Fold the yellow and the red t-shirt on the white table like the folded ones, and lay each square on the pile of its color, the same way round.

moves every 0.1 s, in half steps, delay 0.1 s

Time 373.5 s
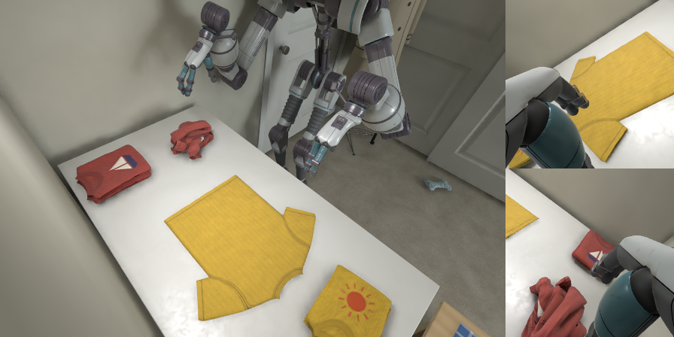C548 R454648495500600500433500426119t521486652i530630654m506630655e483683582 L564659406501600500567499574119t521513652i530370654m506370654e656672476

hold
B500501500
B501503500
B502507499
B503510498
B504514498
B505517498
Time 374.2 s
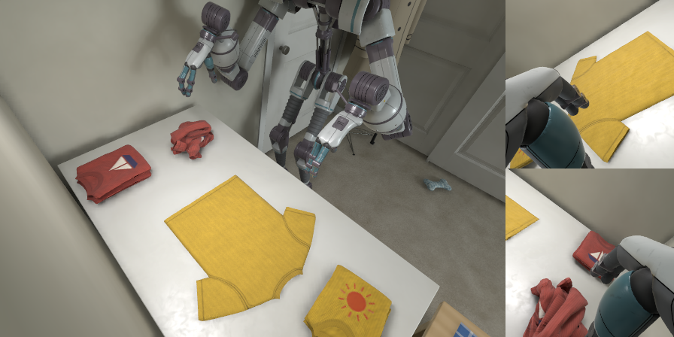C548 R455648493500600500433500426119t521486652i530630654m506630655e485683580 L565658404501600500567499574119t521513652i530370654m506370654e658672474

B506520497
B507523496
B508525496
B508528496
B509530496
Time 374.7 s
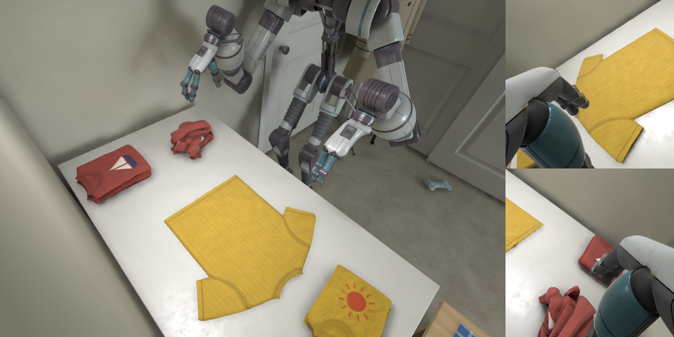C548 R460648484500600500432500427119t521486652i530630654m506630655e490683571 L569659394501600500568499573119t521513652i530370654m506370654e662672463

B510532495
B510534495
B510536495
B511537495
B512538494
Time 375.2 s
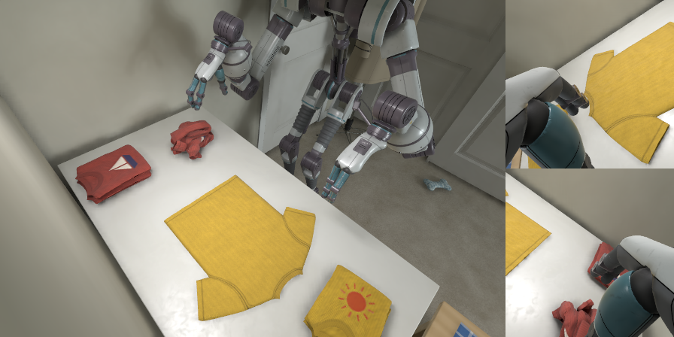C548 R468648471500600500431500428119t521486652i530630654m506630655e500683557 L575659379501600500569499572119t521513652i530370654m506370654e670672446

B512539494
B512540494
B511540494
B511539494
B511538494
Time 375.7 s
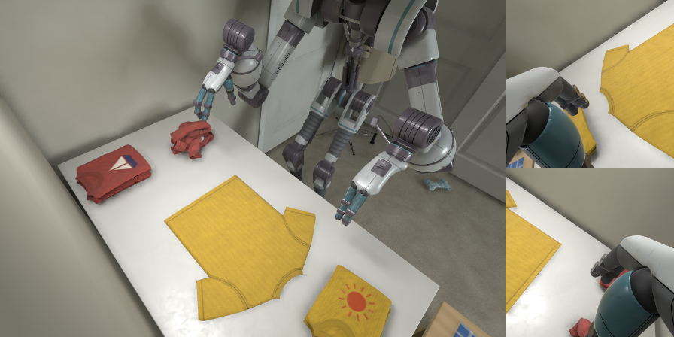C548 R476648454500600500429500429119t521486652i530630654m506630655e510683540 L582659360501600500571499571119t521513652i530370654m506370654e678672425

B512538495
B511537495
B511536495
B510534495
B510532495
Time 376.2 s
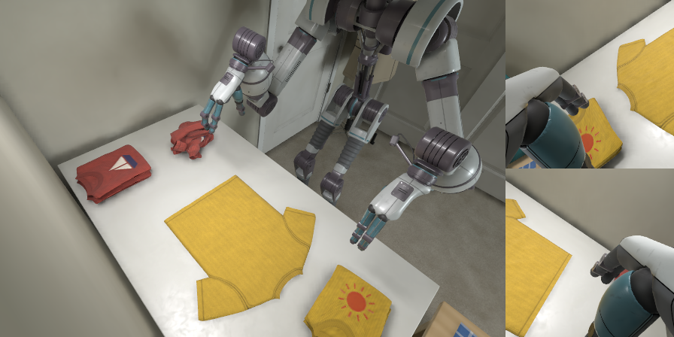C548 R485648438500600500428500431119t521486652i530630654m506630655e520683524 L588659342501600500572499569119t521513652i530370654m506370654e685672405

B509530495
B508528496
B507525497
B507522497
B506519497
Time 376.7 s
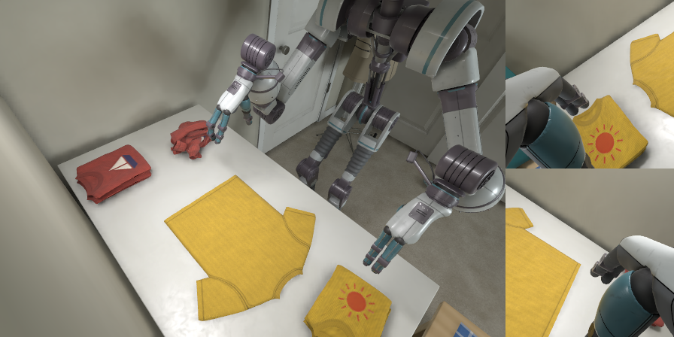C548 R491648426500600500427500432119t521486652i530630654m506630655e528683510 L592659328501600500573499568119t521513652i530370654m506370654e691672389

B505516497
B504513498
B503510499
B502507499
hold
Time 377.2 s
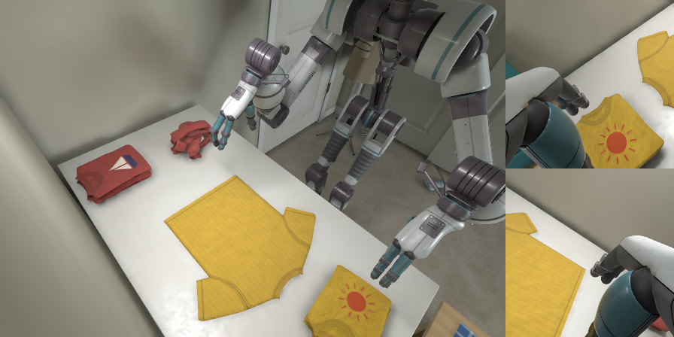C548 R494648419500600500426500433119t521486652i530630654m506630655e531683504 L594659320501600500574499567119t521513652i530370654m506370654e693672381

hold
hold
R499502502t500502501i500498501m500498500e493498510 L497500505t500498501i500502501m500502500
R500506500t500505501i500494501m500494500e487496518 L496502509t500495501i500506501m500506500
R500512500t500508501i500492501m500491500e486498524 L492504516t500492501i500508501m500509500
